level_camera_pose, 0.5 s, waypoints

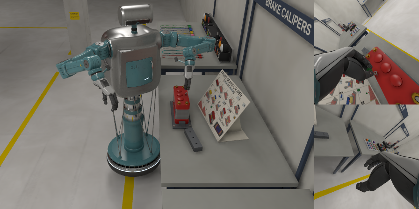R -223 756 1200, 0 100 0, 65 0 -76, 59, tips 15 10 125, 24 84 125, 6 84 125. L 197 868 1597, 0 100 1, 0 -1 100, 6, tips 16 -34 124, 24 -54 125, 7 -56 126. Base. Camera 1074, 1 53 85, 100 -1 0
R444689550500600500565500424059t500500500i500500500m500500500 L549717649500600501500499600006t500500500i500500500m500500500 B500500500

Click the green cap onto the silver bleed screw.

Rt500501500 L549721649499600502499498600000t499490497i499505498m499508496
